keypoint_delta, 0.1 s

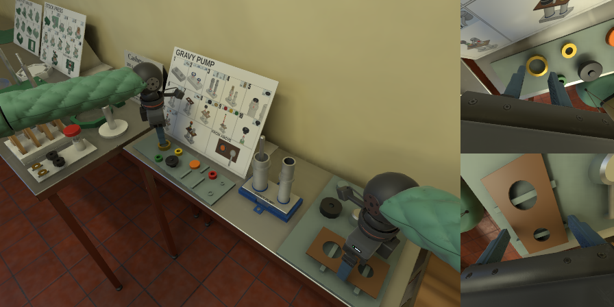R 259 589 295, 0 100 0, 77 0 64, 102. L -247 578 725, 0 100 0, 27 0 -96, 40. Base. Camera 637, -2 68 74, 100 3 0

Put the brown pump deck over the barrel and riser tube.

R500512499518501485488500515 L500500500 B500500500
